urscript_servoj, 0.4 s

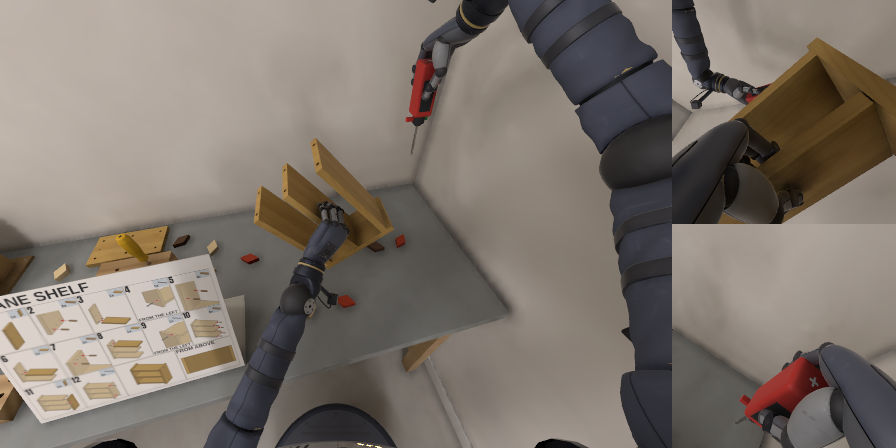R joints 101 28 -66 59 73 -84 15, 704 -198 482, 0 0 -100, 97 25 0, 34, tips 25 29 122, 23 79 125, 4 78 125, -12 65 120, -27 73 109. L joints -3 -3 -25 108 20 4 -83, 558 19 250, 99 16 -1, -14 78 -61, 9, tips 17 -29 124, 21 -53 125, 5 -54 124, -13 -54 121, -28 -53 109. Torso joints 779. Base. Head 0 47. Camera 133 0 670, 68 0 -73, 0 -100 0
servoj([1.7614, 0.4855, -1.1459, 1.0313, 1.2701, -1.4713, 0.2618]) # right
rq_move(164) # right
set_thumb([0.025, 0.029, 0.122]) # right
set_index([0.023, 0.079, 0.125]) # right
set_middle([0.004, 0.078, 0.125]) # right
set_ring([-0.012, 0.065, 0.120]) # right
set_little([-0.027, 0.073, 0.109]) # right
servoj([-0.0492, -0.0535, -0.4306, 1.8919, 0.3439, 0.0775, -1.4432]) # left
rq_move(230) # left
set_thumb([0.017, -0.029, 0.124]) # left
set_index([0.021, -0.053, 0.125]) # left
set_middle([0.005, -0.054, 0.124]) # left
set_ring([-0.013, -0.054, 0.121]) # left
set_little([-0.028, -0.053, 0.109]) # left
set_torso([0.779])
set_base([0.000, 0.000, 0.0000])
set_head([-0.0003, 0.8211])

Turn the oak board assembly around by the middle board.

servoj([1.7630, 0.4908, -1.1446, 1.0437, 1.2704, -1.4749, 0.2684]) # right
rq_move(204) # right
set_thumb([0.026, 0.075, 0.094]) # right
set_index([0.020, 0.042, 0.114]) # right
set_middle([0.005, 0.066, 0.122]) # right
servoj([-0.0431, -0.0410, -0.4269, 1.9775, 0.1713, -0.1697, -1.4912]) # left
rq_move(255) # left
set_thumb([0.025, -0.089, 0.082]) # left
set_index([0.018, -0.022, 0.106]) # left
set_middle([0.005, -0.046, 0.120]) # left
set_ring([-0.013, -0.051, 0.120]) # left
set_little([-0.027, -0.051, 0.108]) # left
set_base([0.000, 0.000, 0.0001])
